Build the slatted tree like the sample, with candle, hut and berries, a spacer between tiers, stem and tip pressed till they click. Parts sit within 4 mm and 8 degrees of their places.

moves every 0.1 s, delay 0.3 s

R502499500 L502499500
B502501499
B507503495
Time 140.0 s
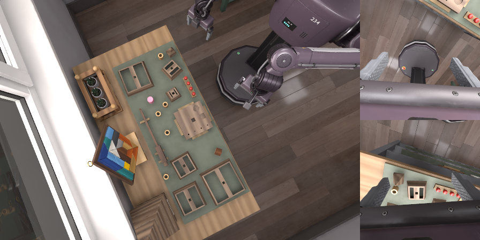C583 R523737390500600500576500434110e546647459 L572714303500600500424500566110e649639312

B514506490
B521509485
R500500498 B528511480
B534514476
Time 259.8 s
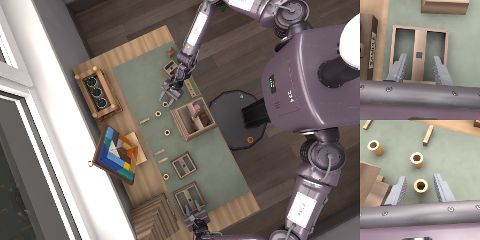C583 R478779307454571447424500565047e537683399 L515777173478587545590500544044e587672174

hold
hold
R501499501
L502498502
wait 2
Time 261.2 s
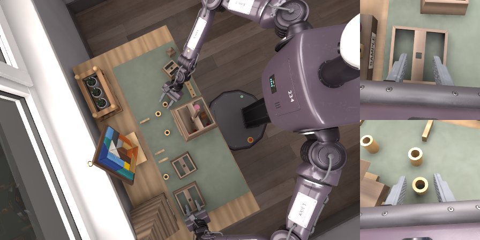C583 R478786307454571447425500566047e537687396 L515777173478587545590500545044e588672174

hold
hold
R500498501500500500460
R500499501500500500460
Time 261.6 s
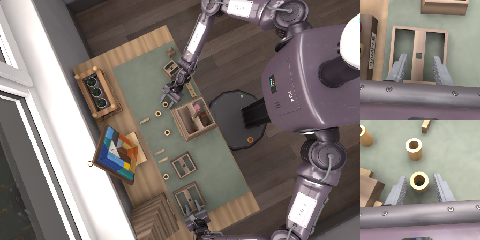C583 R478792307454571447425500566047e537691393 L515777173478587545590500544044e588672174

R501499501500500500460
hold
R501499501500500500460
R500499501500500501469
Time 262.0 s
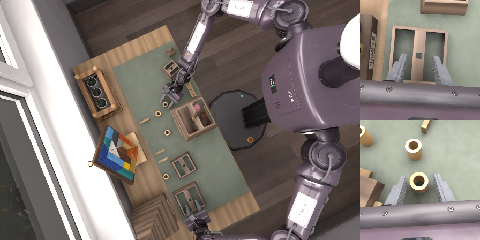C583 R477792307454571447425500566047e537691393 L516777173478587545590500545044e588672174

R500497501
R501486501500500500500e497491503
R501472501e498484509
R502462501500499500500e500479513
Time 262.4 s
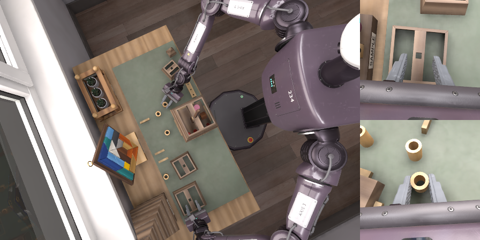C583 R478792307453571447425500566029e537691393 L516777173478587545590500545044e588672174

R504456500500496500500
R508451497500491500500
R512449495500487500500
R514449494500484499500
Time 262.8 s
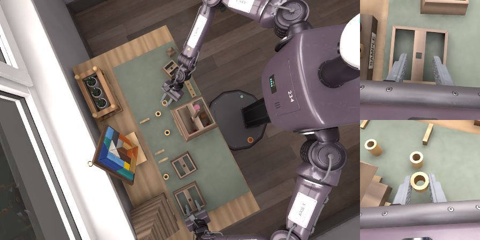C583 R478779307454571446424500565029e537684398 L515777173478587545590500544044e588672174

R516449494500482499500
R516448494500482500500
R516448495499482500500e502474506
R516448495499482500500e502474504
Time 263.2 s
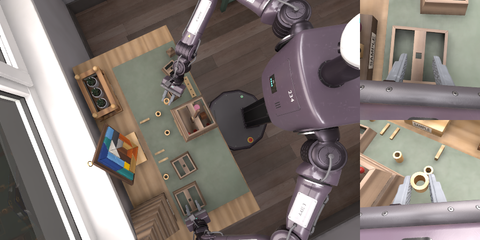C583 R483757304466571438412500548029e539673405 L516777173478587545590500544044e588672174

R516448495500482499500e501479501
R516448495500482499500
R516449495500482500500
R516447495500482500500
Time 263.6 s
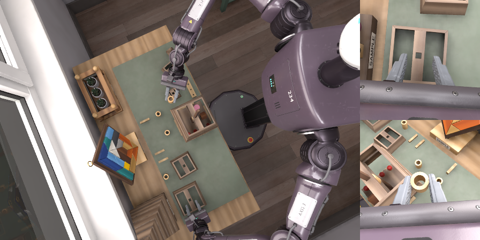C583 R490734302483570431403499523029e542662409 L516777173478587545590500544044e588672174

R517447495500482500500
R516448496500482499500
R517449496500482499500e493475487
R523457493500482500500
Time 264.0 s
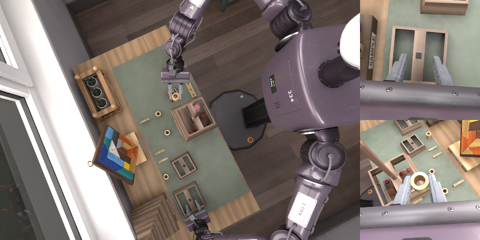C583 R496714300500571429400499500029e542653410 L515777173478587545590500544044e588672174

R530468491500482500500
R533489490500484500500
R530508490500488500500
R519520494499493499500
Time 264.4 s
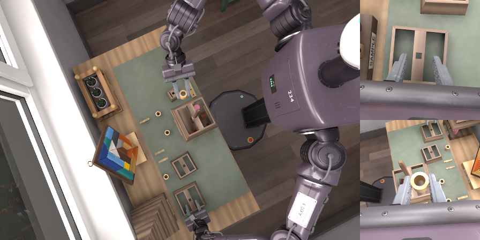C583 R504693297519571432404500473029e540644406 L515777173478587545590500544044e588672174

R508521499
R502513502
hold
hold
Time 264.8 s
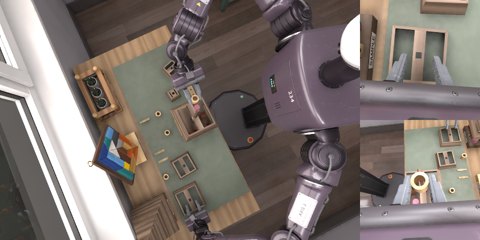C583 R516695293532571437410500456029e538643403 L516777173478587545590500545044e588672174

R502500501
R502500499 L501500501
R505500492 L500506501
R509501484 L500514502
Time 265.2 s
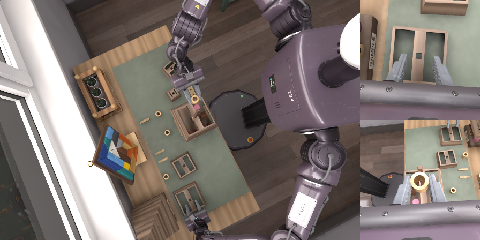C583 R516697293531571436410500456029e538644403 L515777173478587545590500544044e588672174

R511501481 L500520502
R510501482 L500521501
R506501490 L501518500
R503502498 L501514501500500501460
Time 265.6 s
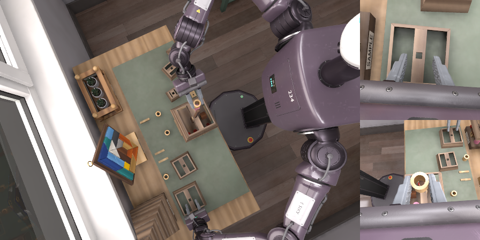C583 R518698288531571437410500456029e536645401 L515782174478587545590500545044e586674175

R501504502 L501507502500500501460
R501508503 L501501501500500500460
R501516502
R501525501 L501499501499500500467
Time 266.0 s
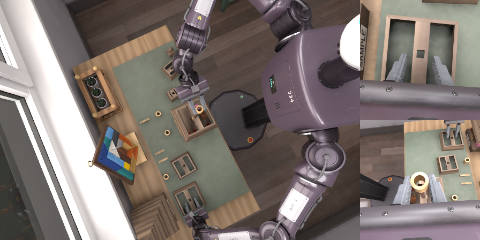C583 R520699284531571437410500456029e534645398 L515790173478586545590500544044e583679178

R501534501e495509495
R501540501 L501499501
R500542501
R501543502
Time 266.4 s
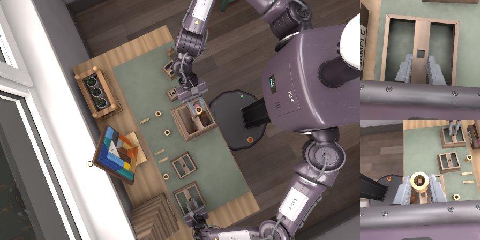C583 R520706284532571436410500456029e533648398 L515790173478587545590500544026e582680178

R501543502
R501542502
R501539502
R501534501
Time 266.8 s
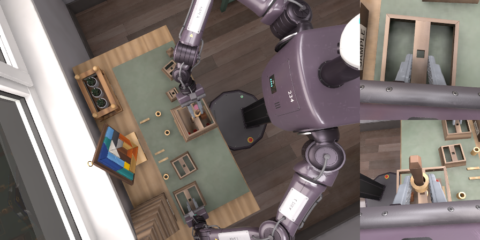C583 R520727284532571437410500456029e531654396 L515790173478587545590500544025e583680178

R501525501
R501515501500500501511
R500507502
R501502501
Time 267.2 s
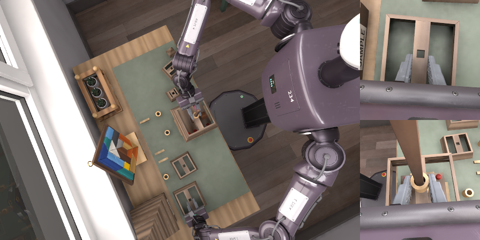C583 R520744284532570437410500456029e528662392 L515790173478587545590500544025e583680178

R501500501
hold
hold
hold
hold
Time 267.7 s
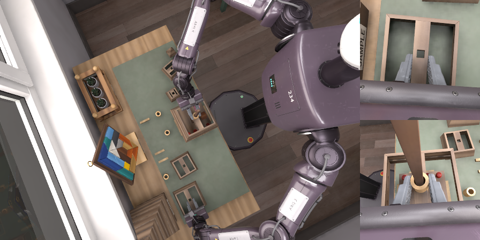C583 R520747284531571437410500456029e528664392 L515790173478587545590500544025e583680178

R501499501500500500500
hold
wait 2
R496495511 L501486503
R491490521 L501472505
